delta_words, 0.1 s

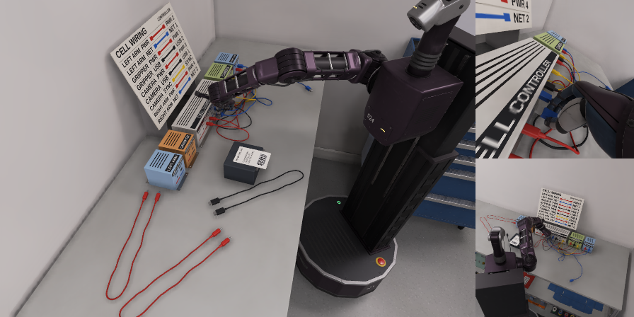R -71 777 974, -17 98 8, 39 -1 92, 10, tips 12 27 105, 20 49 106, 5 51 105, -8 35 47, -18 35 43. Base. Camera 831, 0 73 68, 100 0 0

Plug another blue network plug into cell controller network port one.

R left 6 down 1 away 1 tipaway 0 close 10t503515495i498491496m500494497r499501500l500500500
